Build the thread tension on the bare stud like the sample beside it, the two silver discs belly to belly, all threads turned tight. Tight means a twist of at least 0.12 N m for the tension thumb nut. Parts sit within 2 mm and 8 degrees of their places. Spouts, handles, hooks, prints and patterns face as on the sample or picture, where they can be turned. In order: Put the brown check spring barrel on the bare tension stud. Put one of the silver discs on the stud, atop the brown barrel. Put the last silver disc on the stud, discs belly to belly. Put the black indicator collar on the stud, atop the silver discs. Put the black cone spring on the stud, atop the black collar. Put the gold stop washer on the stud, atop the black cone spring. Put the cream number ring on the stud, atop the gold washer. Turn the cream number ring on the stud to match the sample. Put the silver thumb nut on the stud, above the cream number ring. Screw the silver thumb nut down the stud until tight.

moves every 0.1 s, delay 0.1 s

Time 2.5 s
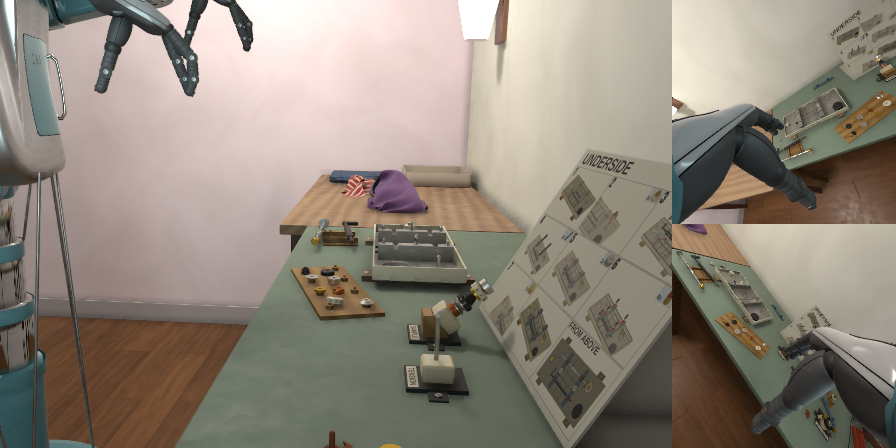C511 R435495467500600500597500524096t515488623i521606624m504606625e365393454 L442471561500600500403500476096t515512623i521394624m504394625e392433623

hold
R500502500 L500503500e502508499
R500509500e501508501 L500509500e505523499
R501517500e502516501 L501517500e507536498
R501523500e502522498 L501524500e508543498
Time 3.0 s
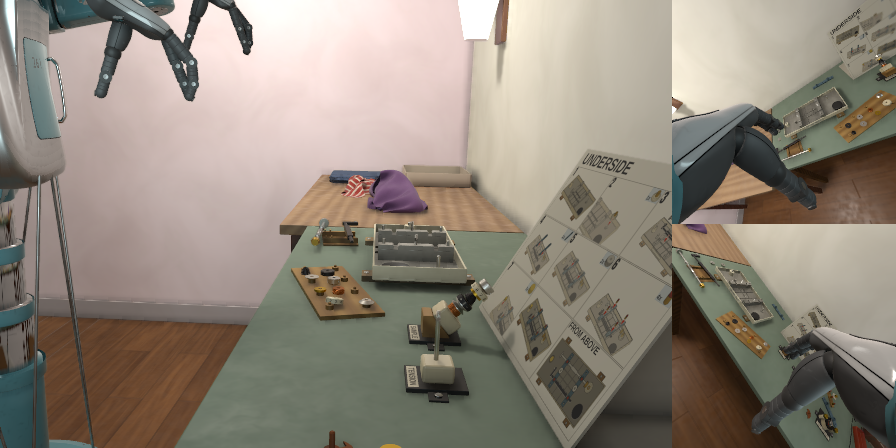C511 R435497467500600500597500524096t515488623i521606624m504606625e365395454 L442474561500600500403500476096t515512623i521394624m504394625e393438623

R501528500e502527493 L501529500e508546497
R500527500e501526494 L500526500e507542497
R500524500e501523499 L500523500e506538497
R500521500e501520502 L500522500e506535497
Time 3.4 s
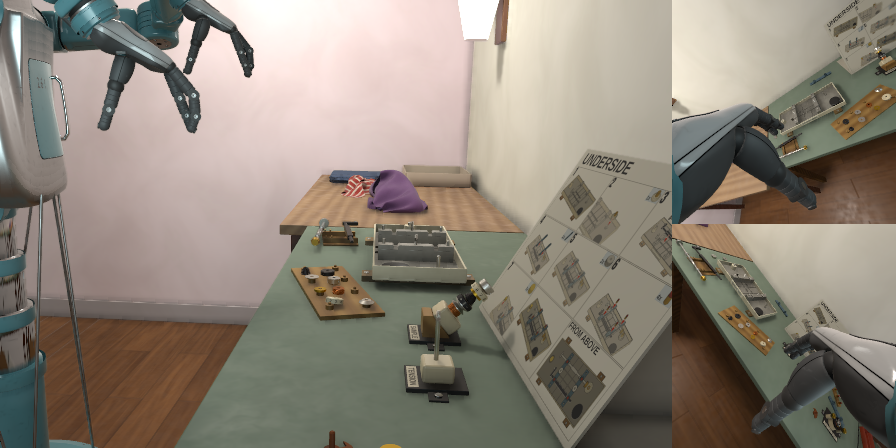C511 R436509466500600500597500524096t515488623i521606624m504606625e366405452 L443485560500600500403500476096t515512623i521394624m504394625e396456622

R500520501e501519503 L500521500e506534496
R499520500e500520502 L500521500e506535495
R499520500e500519503 L499519500e506536494
R500515500e501513511 L499514500e506531493
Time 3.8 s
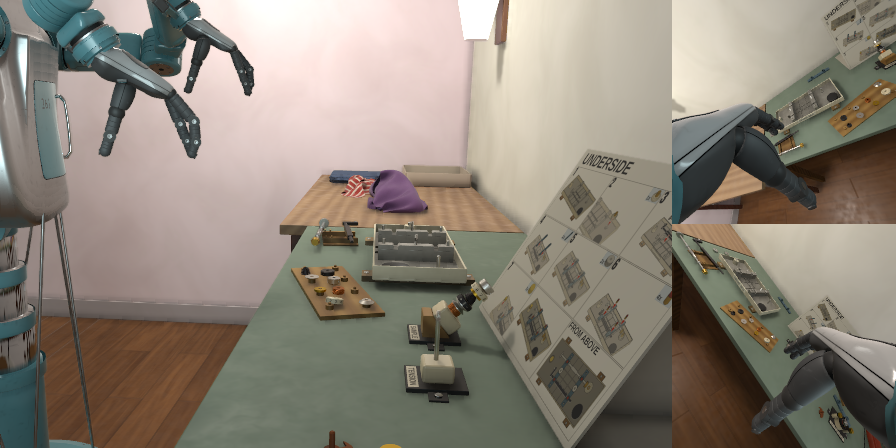C511 R435518466500600500597500524096t515488623i521606624m504606625e366414452 L443494561500600500403500476096t515512623i521394624m504394625e399471620

R500507500e498507508 L499506500e504517495
R499501500
hold
hold
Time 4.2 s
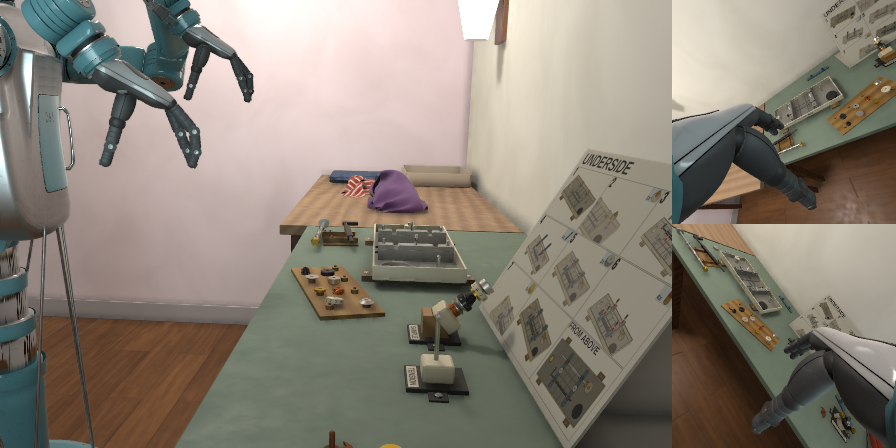C511 R435520466500600500597500524096t515488623i521606624m504606625e366418455 L442496561500600500403500476096t515512623i521394624m504394625e400480618

hold
hold
B503496506
B508488518
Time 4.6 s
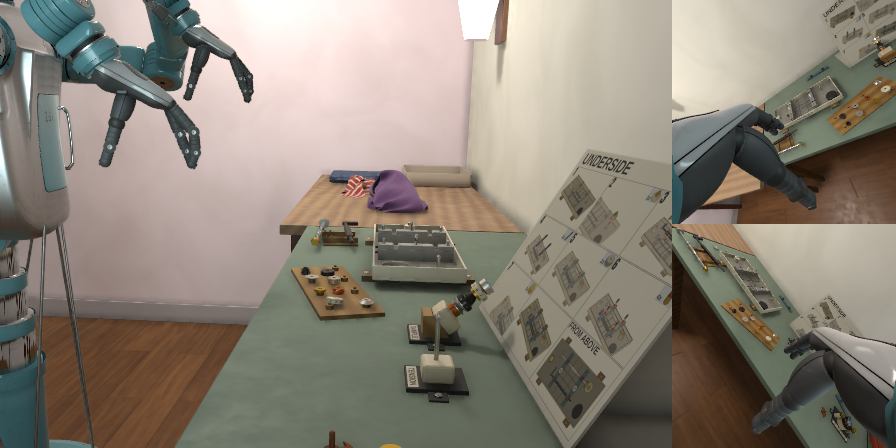C511 R435520467500600500597500524096t515488623i521606624m504606625e366418455 L442496561500600500403500476096t515512623i521394624m504394625e400480618

B515478532
B522469545
B528462556
B532457564
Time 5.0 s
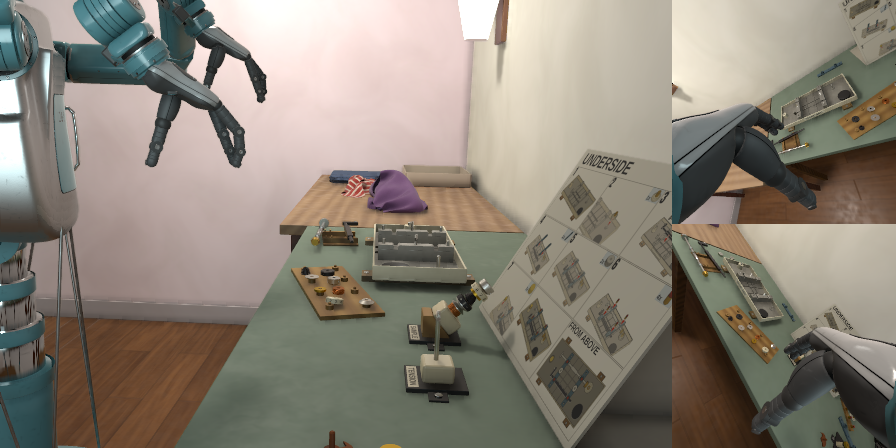C511 R455520471500600500594500535096t515488623i521606624m504606625e383418452 L451496565500600500406500465096t515512623i521394624m504394625e402480618

B534454569
B536452571
B535453570
B533456566
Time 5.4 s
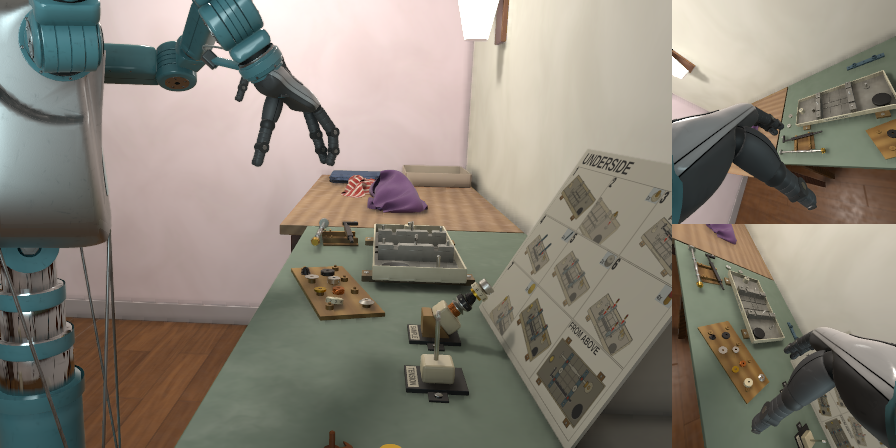C511 R490520485500600500584500554096t515488623i521606624m504606625e423418452 L467496576500600500416500446096t515512623i521394624m504394625e408480618

B529461559
B524468549
B517476537
B511485523
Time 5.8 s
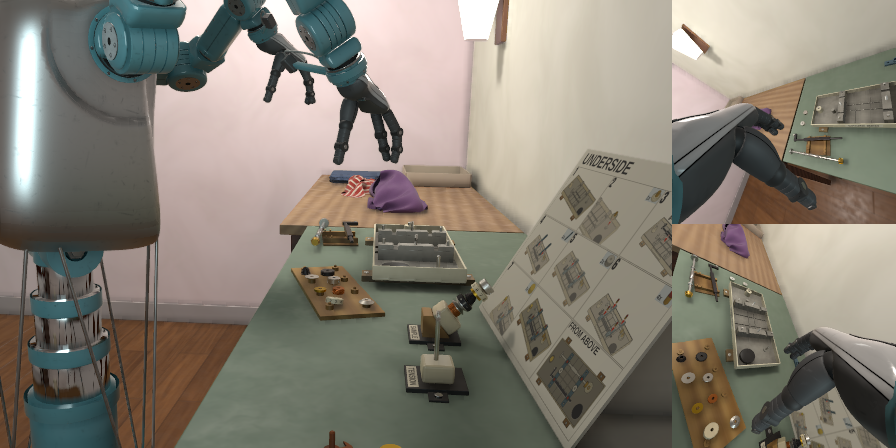C511 R516520502500600500574500568096t515488623i521606624m504606625e458418458 L478497588500600500426500432096t515512623i521394624m504394625e412480619

B504494509
hold
hold
hold
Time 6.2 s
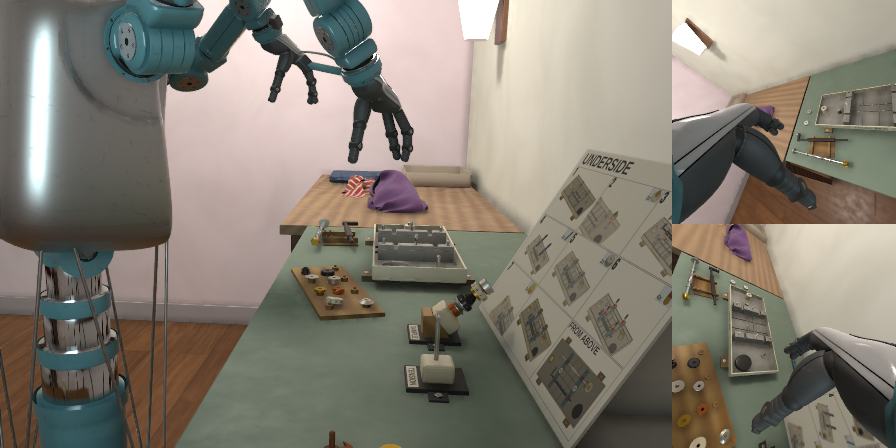C511 R519520505500600500572500570096t515488623i521606624m504606625e465418461 L478496590500600500428500430096t515512623i521394624m504394625e413480619

hold
hold
hold
hold
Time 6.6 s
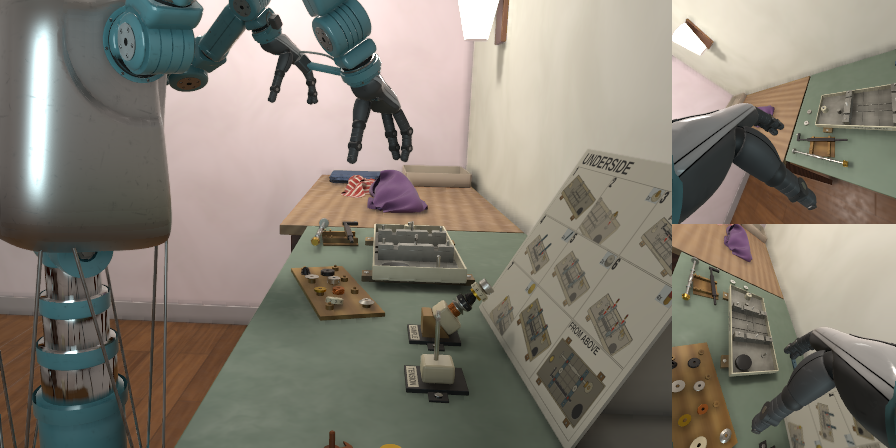C511 R519520505500600500572500570096t515488623i521606624m504606625e465418460 L478496590500600500428500430096t515512623i521394624m504394625e413480619

hold
hold
Ri499500500m500493500
Ri497500500m500467494
Ri495500500m501445473
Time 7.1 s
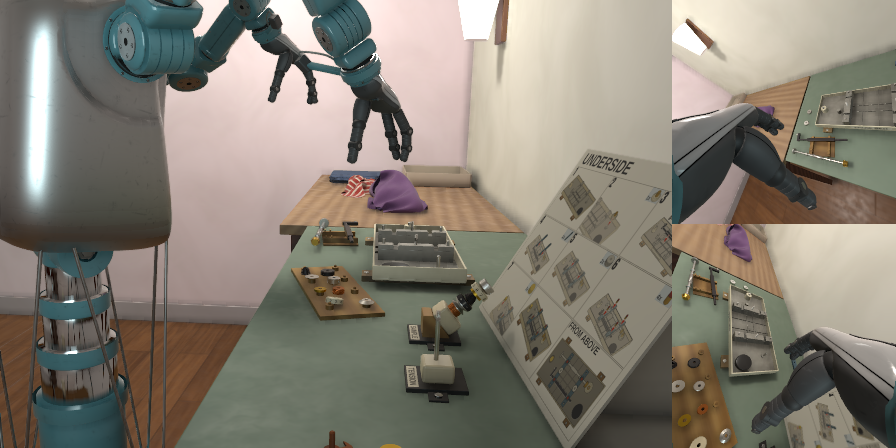C511 R519520505500600500572500570096t515488623i521606624m504601625e465418460 L478496590500600500428500430096t515512623i521394624m504394625e413480619

Ri495500500m502450457
Rm502473461
hold
Rm500497492
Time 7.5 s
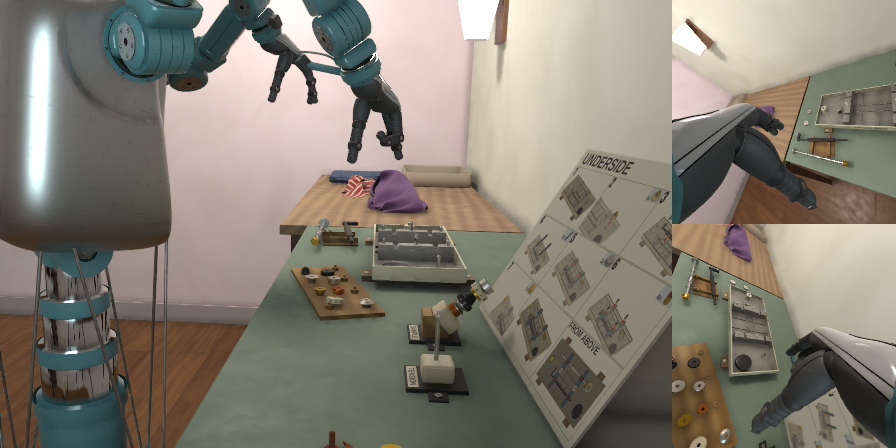C511 R519520505500600500572500570072t515488623i515605624m506544582e465418460 L478496590500600500428500430096t515512623i521394624m504394625e413480619

Rm500500495
Rm500500496
hold
Rt500502501i500494502
R496505499500499500500t500507502i500487502
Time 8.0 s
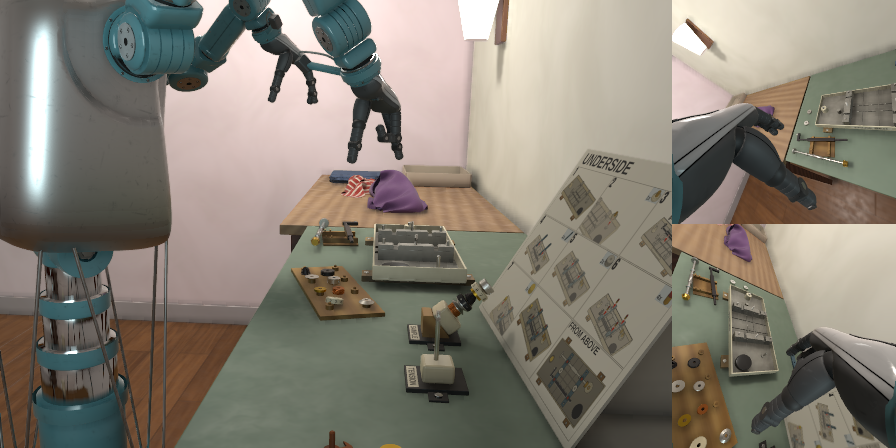C511 R519520505500600500572500570072t515488623i515605624m506543575e465418460 L478496590500600500428500430096t515512623i521394624m504394625e413480619

R492513498500497500500t500512501i500484498
R486523495500493500500t500512501i500489496
R480531493500489500500t500510500i500491489
R476536494500486500500i501489485
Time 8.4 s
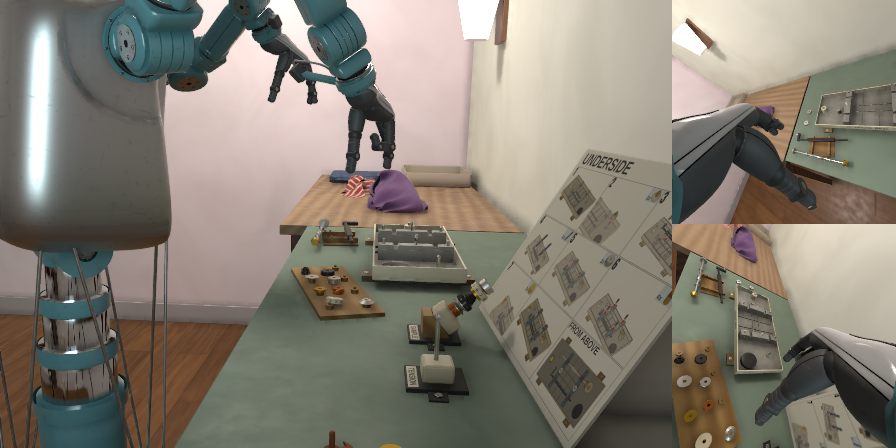C511 R516525504500600500568500573052t515498626i515588623m506543574e467424453 L478496590500600500428500430096t515512623i521394624m504394625e413480619

R476537495500485500500t500502497i501489487
R479533495500487500500t500505492i501490493
R483527495500489500500t501510485i501496498
R487520496499493500500t501510484i501496500
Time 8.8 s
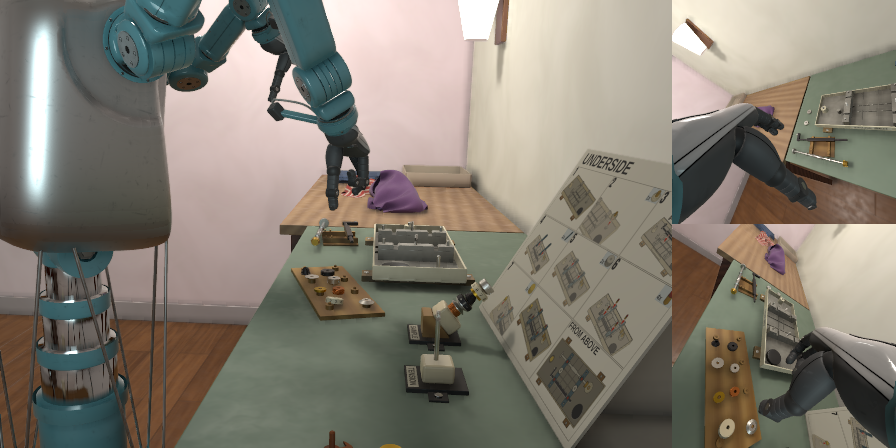C511 R507540502500600501552499585038t515506623i516574608m506543574e470438441 L478496590500600500428500430096t515512623i521394624m504394625e413480619

R490515497499496500500t500510489
R493510498500498500500t501510495i500498500
R496506499500499501500t499502500i500495498m500500499
R498503499t500498500i500499500m500501500
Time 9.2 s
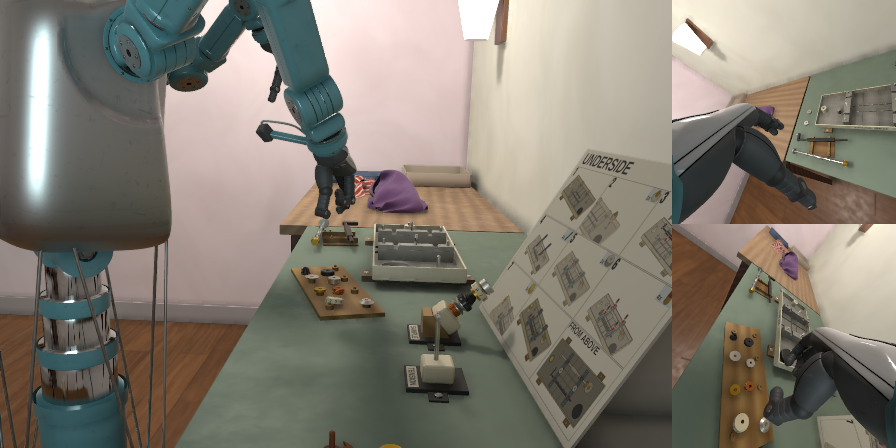C511 R502547501501600500545499589022t516520607i517570608m506543574e471445437 L478496590500600500428500430096t515512623i521394624m504394625e413480619

R499501500t501502499m500501500
Rt501504499m500500501
R500500500
Rt500501500
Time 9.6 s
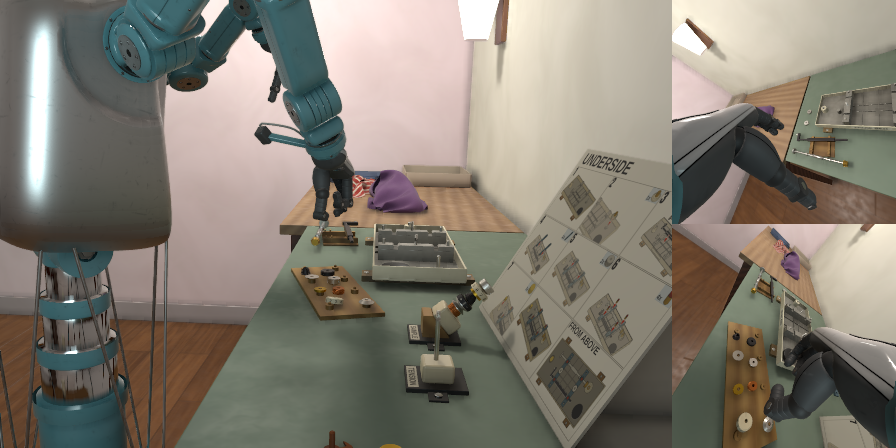C511 R501548501500600500545500589020t517522606i517569608m506544574e471445437 L478496590500600500428500430096t515512623i521394624m504394625e413480619

Rt500501500
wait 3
R501508501
R502518503
R504530505500501500500
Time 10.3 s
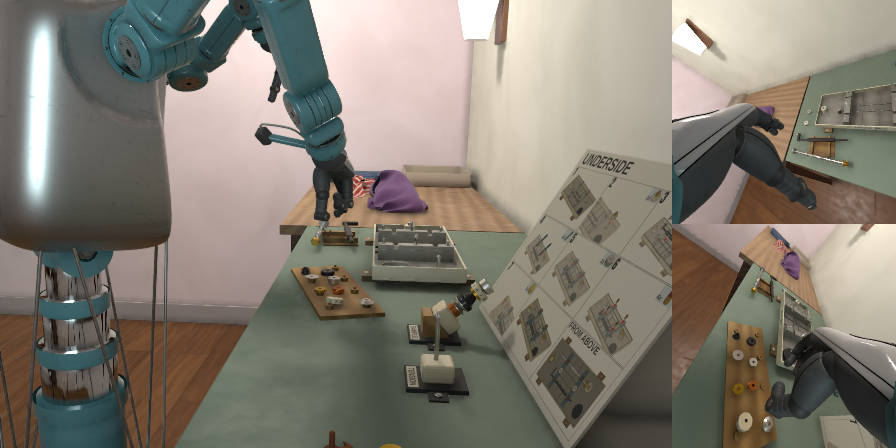C511 R501549501500600500545500589017t517524606i517569608m506544575e472447437 L478496590500600500428500430096t515512623i521394624m504394625e413480619

R505539506500502500500
R506543507500502499500
R506541507500502499500
R504533506
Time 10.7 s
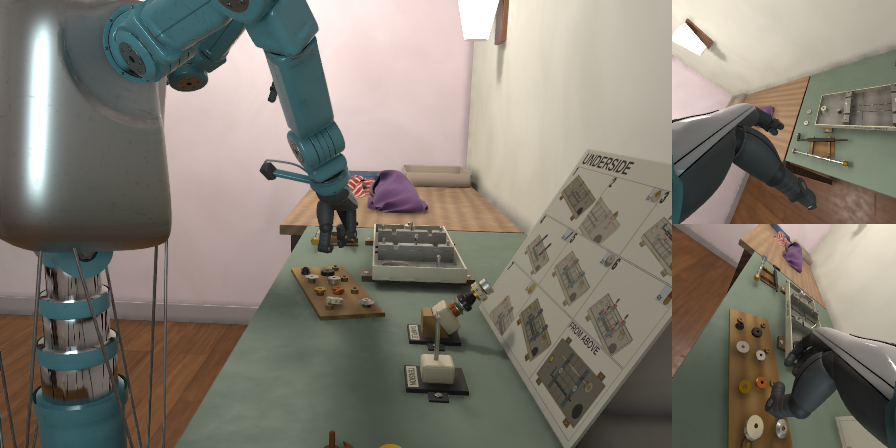C511 R504565503500600500547500588017t517524606i517569608m506544575e477465434 L478496590500600500428500430096t515512623i521394624m504394625e413480619

R503525504500501500500
R502516502
R501510501
R501505501
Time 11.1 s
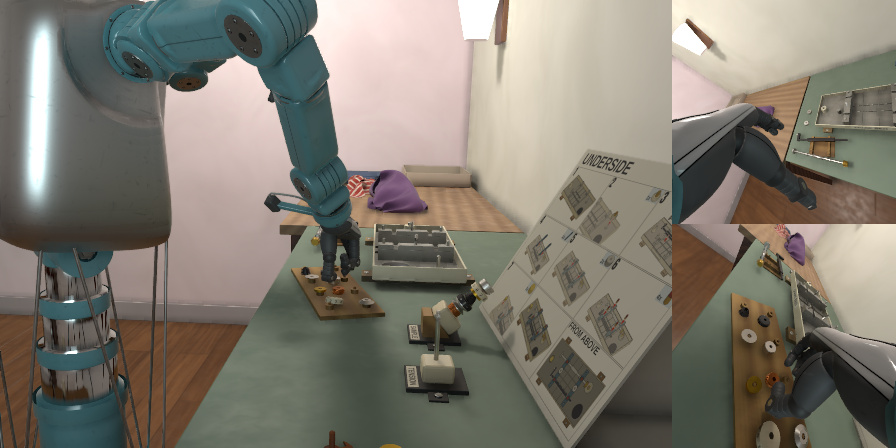C511 R505576505500600500548500588017t517524606i517569608m506544575e481475436 L478496590500600500428500430096t515512623i521394624m504394625e413480619

R500502501
R500501500
hold
hold
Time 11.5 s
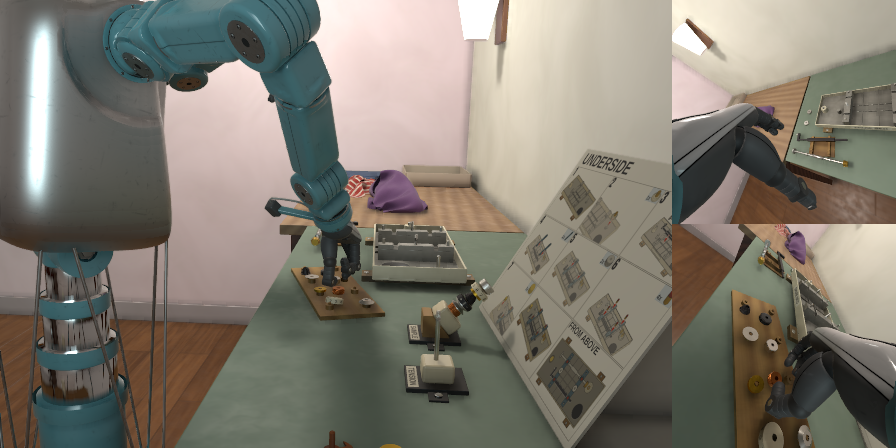C511 R505577505500600500548500588017t517524606i517569608m506544575e482476436 L478496590500600500428500430096t515512623i521394624m504394625e413480619

hold
hold
R500504499
R500508499
R500510500
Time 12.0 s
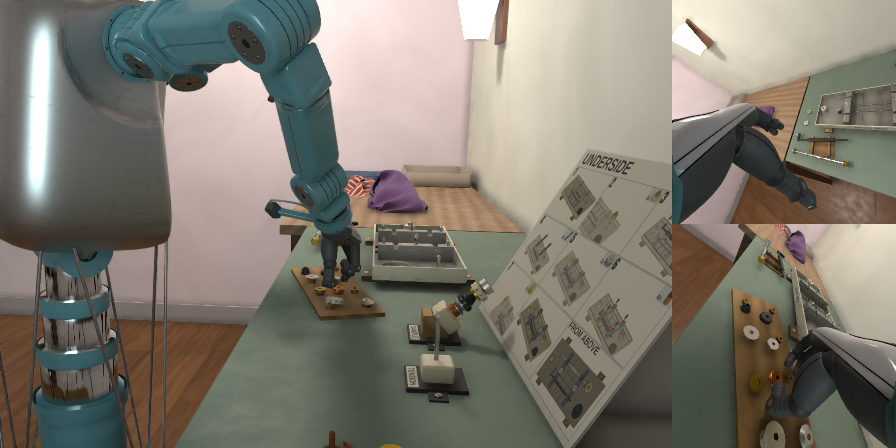C511 R505579505500600500548500588017t517524606i517569608m506544575e482477436 L478496590500600500428500430096t515512623i521394624m504394625e413480619

R500509501
R500507500
R500505499
hold
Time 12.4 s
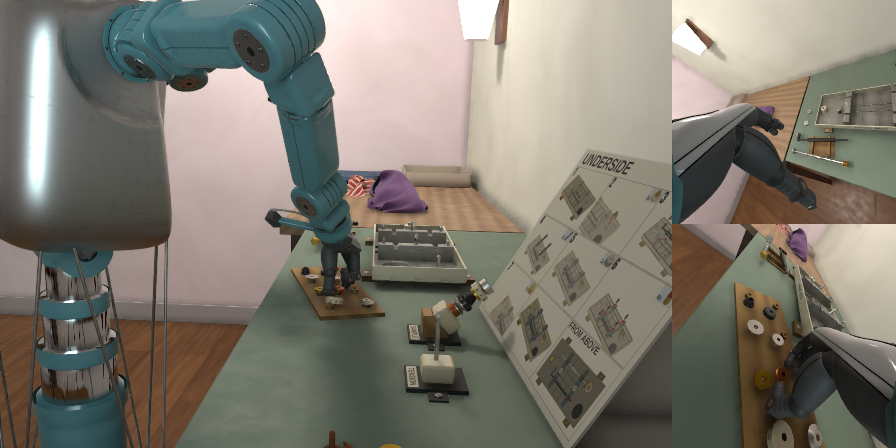C511 R505582505500600500548500588017t517524606i517569608m506544575e483479438 L478496590500600500428500430096t515512623i521394624m504394625e413480619

hold
R500501500
Rt500505500i500495500
hold
Rt501504500
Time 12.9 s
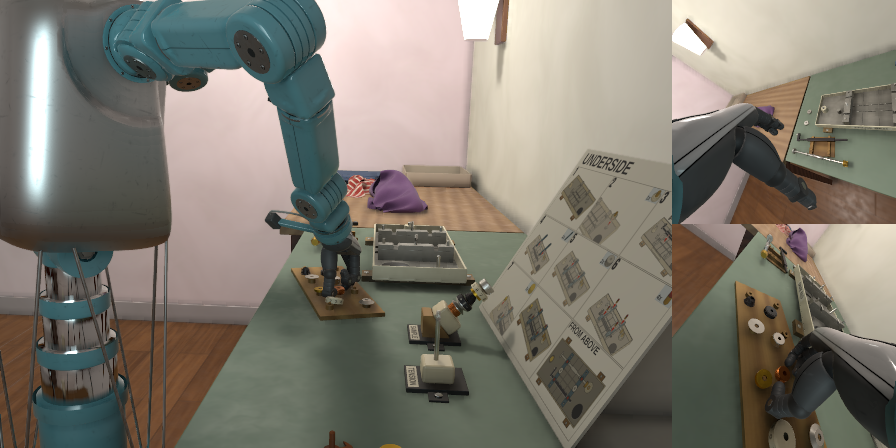C511 R505582505500600500548500588016t517525606i517568607m506544575e484479438 L478496590500600500428500430096t515512623i521394624m504394625e413480619

Ri501495500
Rt500502500
Rt500502500i500496500
Rt500499500i499500500
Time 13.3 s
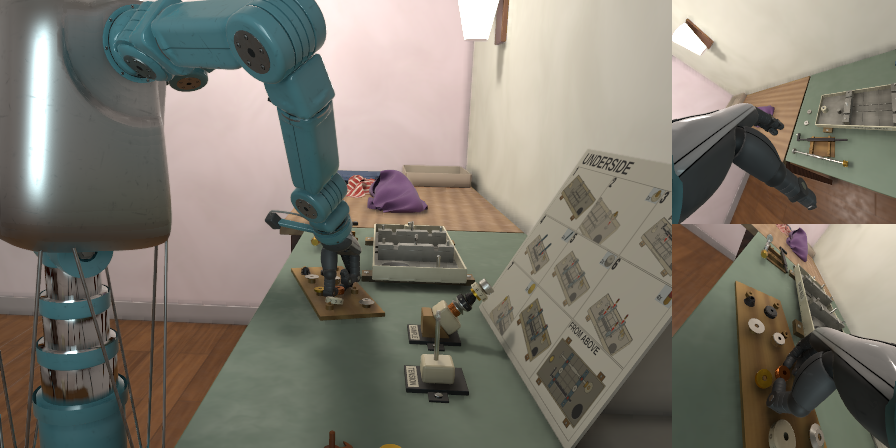C511 R505582505500600500548500588009t518529606i518563607m506543575e484479438 L478496590500600500428500430096t515512623i521394624m504394625e413480619

Rt500501499i500498499m500500499
Rt501503498i501496498m500500497
Rt501504498
Rm500500497
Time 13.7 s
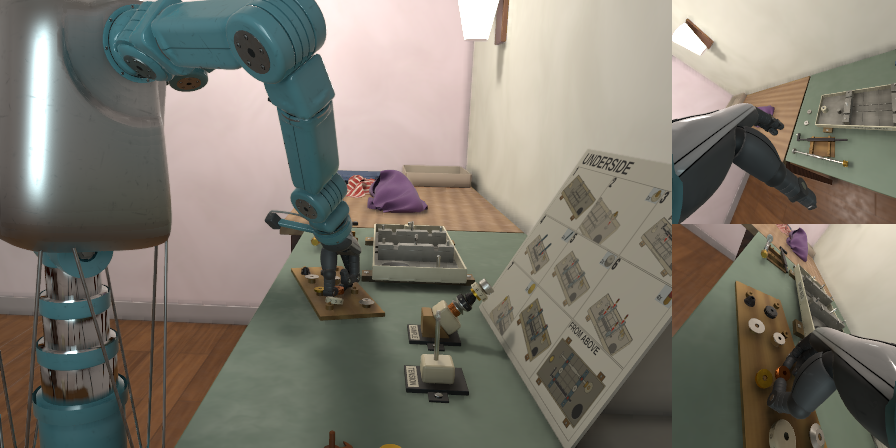C511 R505583505500600500548500588008t518530606i518561607m506543573e484479438 L478496590500600500428500430096t515512623i521394624m504394625e413480619

Rt500504499i501494499m500500497
Rm500500497
Ri501494498m500500497
Rt500504498m500500497
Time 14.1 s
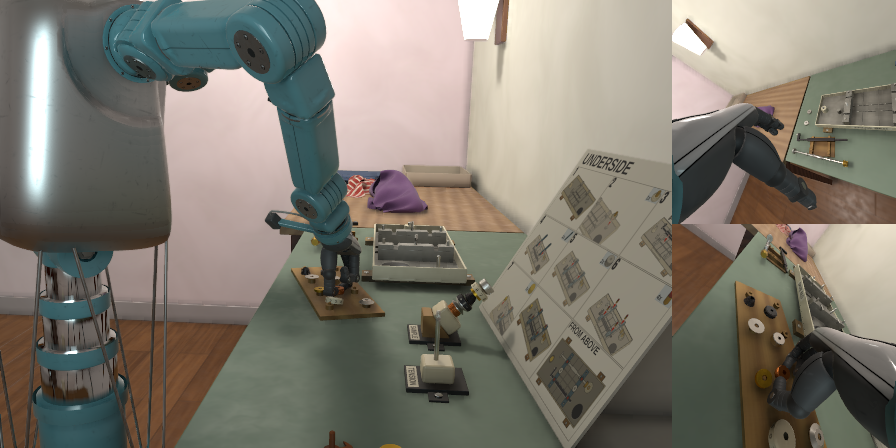C511 R505582505500600500548500588006t518531606i518561608m506544569e484479438 L478496590500600500428500430096t515512623i521394624m504394625e413480619

R499500500
R499498500m500500497
R500493500
R500486500m500500497
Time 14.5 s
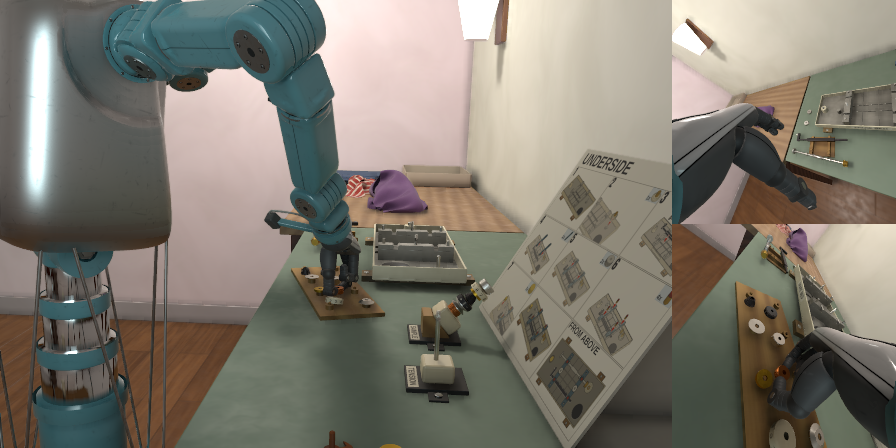C511 R505582505500600500548500588006t518531606i518561608m506544566e483479438 L478496590500600500428500430096t515512623i521394624m504394625e413480619

R500476499500501500500
R501465498500503500500
R503457493500505500500m500501499
R506454485500506500500
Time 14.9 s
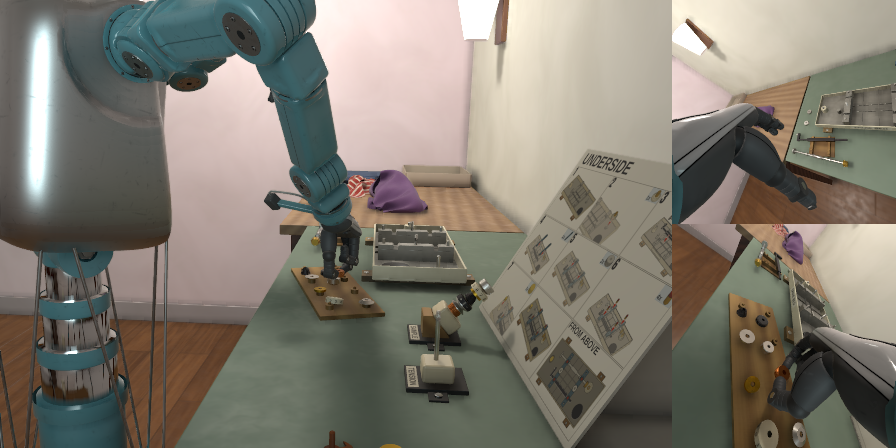C511 R505572505500600500550500587006t518531606i518561608m506544563e480473435 L478496590500600500428500430096t515512623i521394624m504394625e413480619

R510459475500508500500
R514469465500509500500
R517480457500510500500
R519490453500510501500
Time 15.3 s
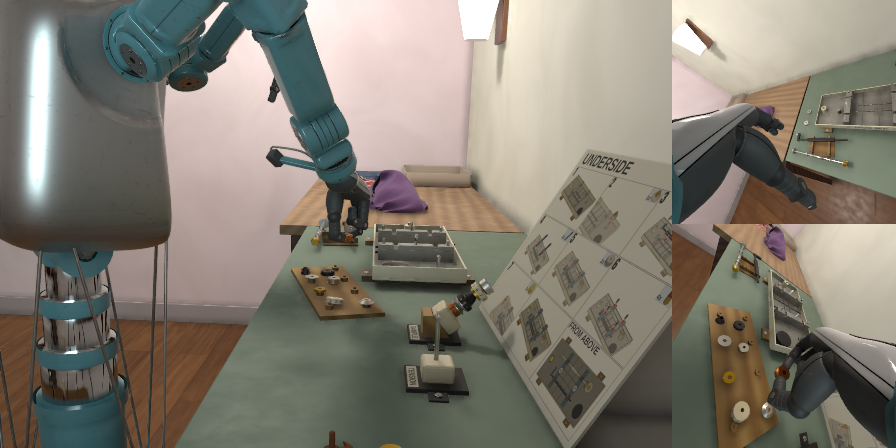C511 R509555494500600500559500581007t518531606i518561608m506545563e470455432 L478496590500600500428500430096t515512623i521394624m504394625e413480619

R519497451500511501500
R519500450500512500500
R519501451500512500500
R518501450500511500500
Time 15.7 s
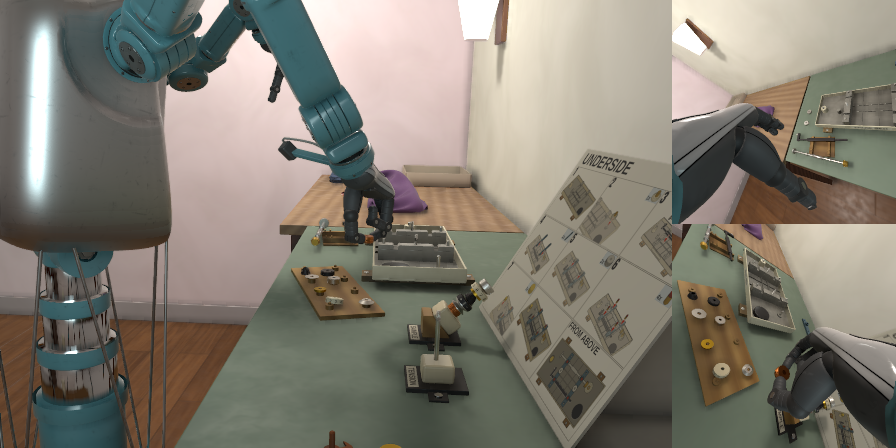C511 R516553474500600500571500570007t518531606i518561608m506545563e465448432 L478496590500600500428500430096t515512623i521394624m504394625e413480619

R518501451500511500500
R519500451500511500500
R519500451499510500500
R519500451499509500500
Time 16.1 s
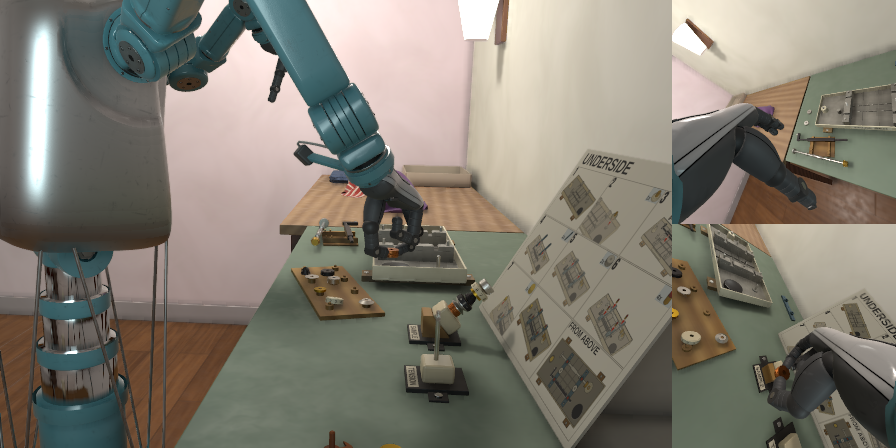C511 R524553453500600501582500557007t518531606i518561608m506545563e465447432 L478496590500600500428500430096t515512623i521394624m504394625e413480619

R518500453499509500500
R517501457500507499500
R514501463500505499500
R511501472500503500500
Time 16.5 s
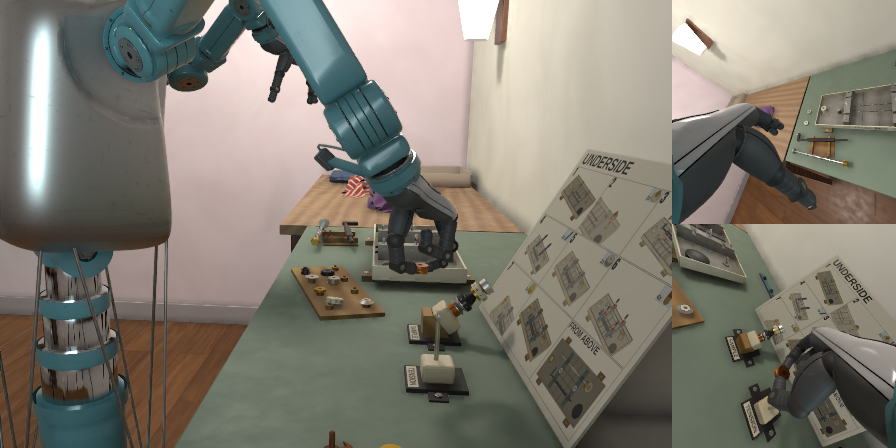C511 R531553432500600501588500547007t518531606i518561608m506545563e469450433 L478496590500600500428500430096t515512623i521394624m504394625e413480619

R508501481499502500500
R505502488
R502502493
R501501497
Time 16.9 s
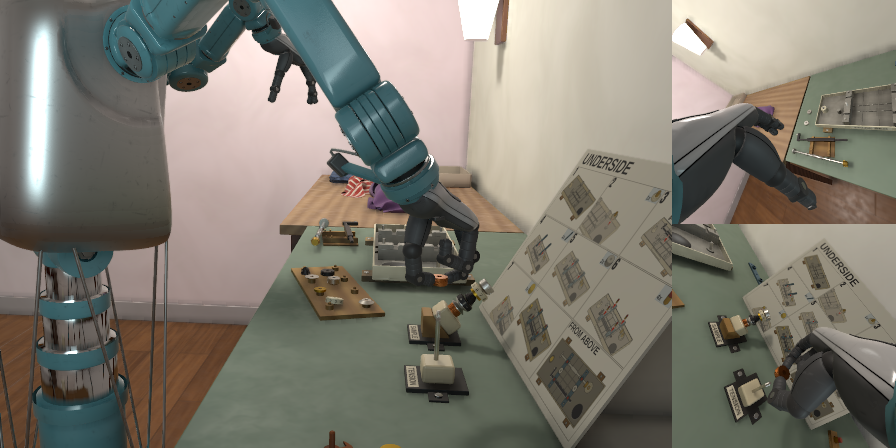C511 R534553423500600500590500544007t518531606i518561608m506545563e472454433 L478496590500600500428500430096t515512623i521394624m504394625e413480619

hold
hold
R500500500
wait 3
R500507500
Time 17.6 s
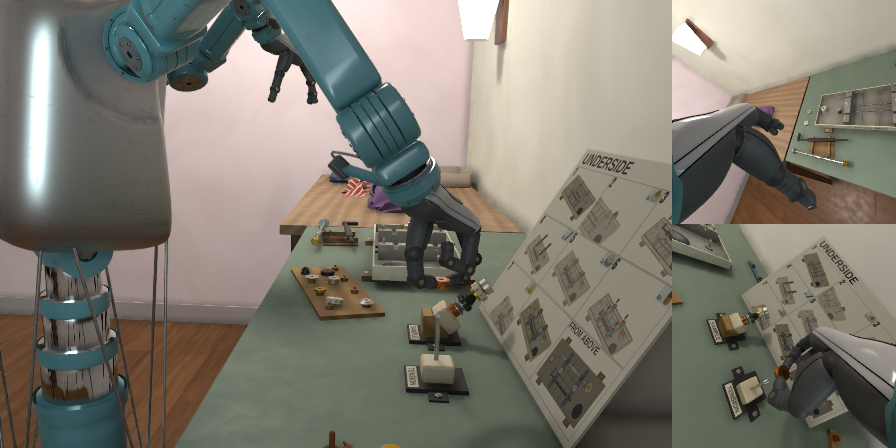C511 R534554422500600500590500544007t518531606i518561608m506545563e472454433 L478496590500600500428500430096t515512623i521394624m504394625e413480619

R500513500
R500516500
R500514500
R500511500
